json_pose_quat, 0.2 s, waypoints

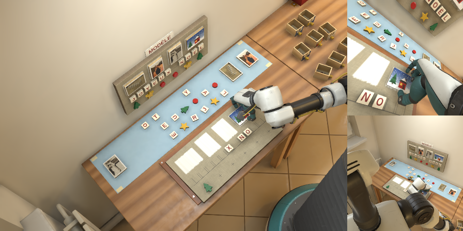R 343 -427 31, -4 8 -100, 43 -90 -9, 37, tips 15 12 116, 16 83 118, 6 45 63, -10 43 56, -22 42 51. Base. Camera 623 213 1298, -2 -48 -88, -98 19 -8
{"arm": {"position": [0.343, -0.427, 0.031], "rotation": [0.044, -0.975, -0.219, 0.010], "gripper": 0.037, "thumb": [0.015, 0.012, 0.116], "index": [0.016, 0.083, 0.118], "middle": [0.006, 0.045, 0.063], "ring": [-0.010, 0.043, 0.056], "little": [-0.022, 0.042, 0.051]}, "base": [0.000, 0.000, 0.000]}

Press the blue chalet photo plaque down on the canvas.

{"arm": {"position": [0.338, -0.415, 0.040], "rotation": [0.045, -0.975, -0.219, 0.010], "gripper": 0.039, "thumb": [0.015, 0.009, 0.117], "index": [0.016, 0.084, 0.117], "middle": [0.006, 0.043, 0.070], "ring": [-0.010, 0.040, 0.061], "little": [-0.021, 0.039, 0.055]}}
